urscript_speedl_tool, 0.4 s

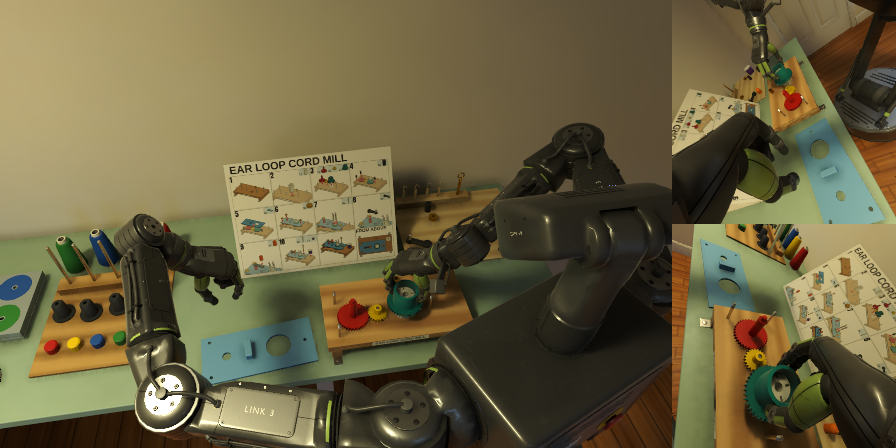R 130 890 663, -1 100 0, -87 0 49, 47, tips 16 16 124, 24 78 125, 6 78 125, -10 43 56, -22 42 51. L -248 794 586, 1 100 -1, -95 0 -31, 15, tips 15 -26 124, 15 -68 126, 6 -44 74, -10 -40 66, -21 -39 59. Base. Camera 1770, -2 71 70, 100 3 0

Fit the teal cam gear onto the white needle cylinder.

speedl(in_tool([0.001, -0.001, 0.064, 0.00, 0.00, 0.00]), a=5) # right
rq_move(169) # right
set_thumb([0.000, 0.000, 0.000]) # right
set_index([0.000, 0.000, 0.000]) # right
set_middle([0.000, 0.000, 0.000]) # right
set_ring([0.000, 0.000, 0.000]) # right
set_little([0.000, 0.000, 0.000]) # right
speedl(in_tool([0.000, 0.000, 0.000, 0.00, 0.00, 0.00]), a=5) # left
rq_move(215) # left
set_thumb([0.000, 0.000, 0.000]) # left
set_index([0.000, 0.000, 0.000]) # left
set_middle([0.000, 0.000, 0.000]) # left
set_ring([0.000, 0.000, 0.000]) # left
set_little([0.000, 0.000, 0.000]) # left
set_base([0.000, 0.000, 0.000])
